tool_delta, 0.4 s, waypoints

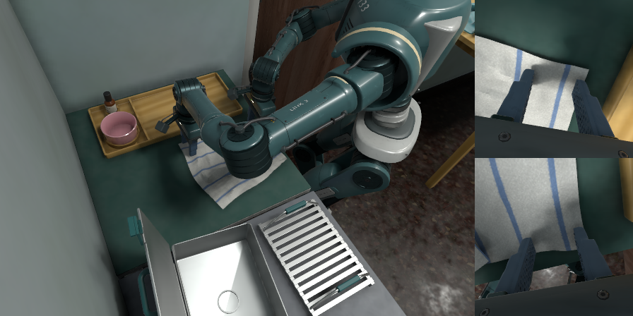R 103 787 717, -5 100 -2, -41 0 91, 44. L -93 792 626, -4 100 -3, -49 1 87, 43. Base. Camera 1617, 5 80 59, 100 -6 0

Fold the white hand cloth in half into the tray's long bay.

R500500512500500500500 L499500513500500500500 B500500500
